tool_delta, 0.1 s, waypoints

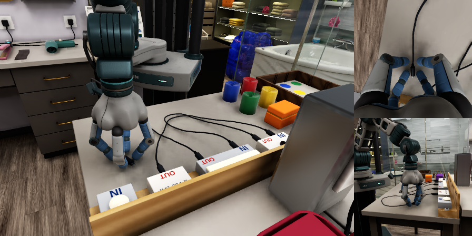R -105 341 384, 0 100 0, 100 0 8, 33, tips 0 -26 157, 26 0 157, 0 26 157, -26 0 157. Base. Camera 360, 3 53 85, 100 -5 0

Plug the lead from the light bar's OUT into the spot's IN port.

R500500500500500501501t500501500i500500500m500500500r500500500 B500500500
